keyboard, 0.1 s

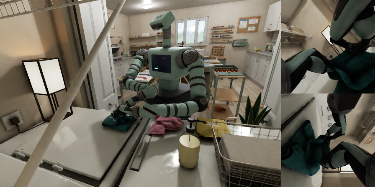R -123 382 764, -67 69 27, -62 -33 -71, 0, tips 11 30 105, 17 41 105, 2 43 107. L -156 382 680, -67 69 26, 71 70 -3, 0, tips 12 -33 106, 19 -43 106, 5 -44 106. Base. Camera 470, -2 35 94, 100 6 0

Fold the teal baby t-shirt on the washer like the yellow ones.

R> d1 s1 z9 thumb 0 -15 3 index 1 13 2 middle 0 10 1 L> d1 s1 z8 thumb -1 17 3 index 0 -14 3 middle 0 -10 1
